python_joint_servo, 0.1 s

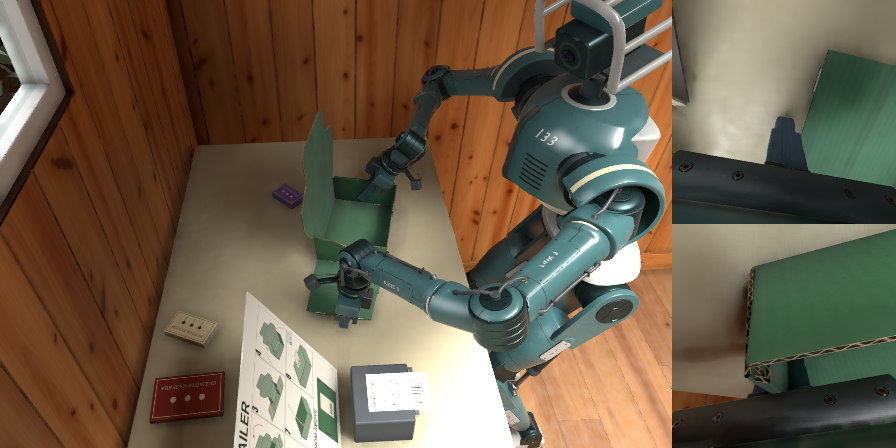R joints 48 53 -72 126 -152 86 -96, 443 -218 31, 54 -12 -83, 24 97 1, 9. L joints 82 40 -99 89 79 -70 40, 524 192 21, 13 -4 -99, -22 -98 1, 0. Torso joints 345. Base. Camera 576 943 1023, -4 -73 -69, -100 7 -2
right.servo_j([0.844, 0.929, -1.257, 2.195, -2.661, 1.494, -1.684])
right.gripper.move(0.009)
left.servo_j([1.430, 0.693, -1.725, 1.560, 1.375, -1.214, 0.691])
left.gripper.move(0.000)
torso.move(0.345)
base.move(0.000, 0.000, 0.000)

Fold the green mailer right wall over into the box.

right.servo_j([0.827, 0.929, -1.278, 2.185, -2.708, 1.482, -1.677])
right.gripper.move(0.006)
left.servo_j([1.408, 0.681, -1.730, 1.541, 1.359, -1.196, 0.690])
